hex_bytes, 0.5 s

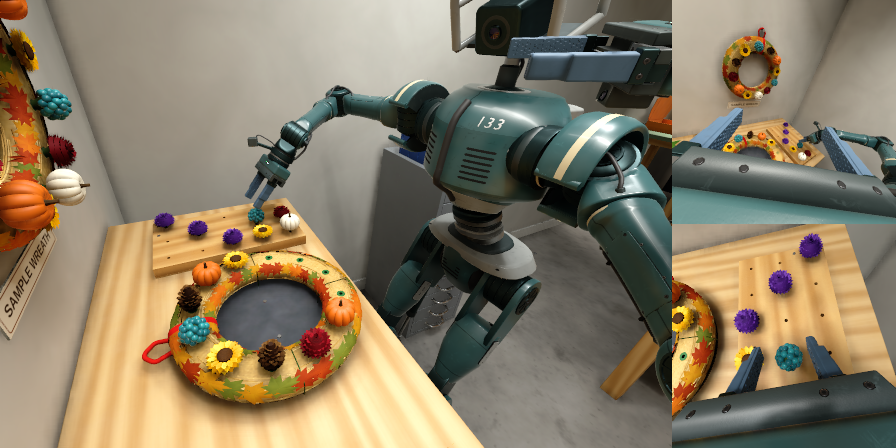R -210 389 768, -52 79 -32, -53 0 85, 60. L 199 2 356, -95 7 30, 29 -12 95, 110. Base. Camera 473, 3 51 86, 100 -5 0

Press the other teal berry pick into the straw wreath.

661804A03800800800740800800800800800800000800800800
